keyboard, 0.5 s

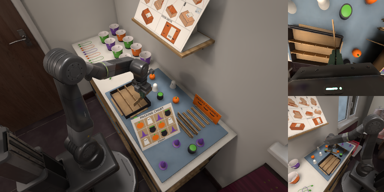R -43 757 617, 1 100 0, 75 -1 -66, 2. Base. Camera 883, -3 78 63, 100 4 0

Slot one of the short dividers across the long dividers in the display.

> a65 f26 e14 x2
